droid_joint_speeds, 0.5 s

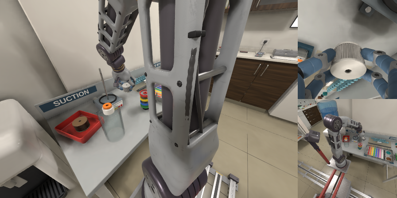R joints 19 2 122 -29 39 -28, 746 -229 76, 23 -40 -89, 87 49 1, 37, tips 19 -25 145, 18 28 146, -18 28 146, -18 -26 145. Torso joints 218. Base. Camera 304 120 358, 51 -65 -57, -79 -61 0

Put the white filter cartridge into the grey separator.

[-0.16, -0.19, -0.43, 0.23, 0.66, -0.20, 0.82, 0.000, 0.000, 0.000, 0.000, 0.000, 0.000, 0.000, 0.000, 0.000, 0.000, 0.000, 0.000, 0.000, 0.000, 0.000, 0.000]
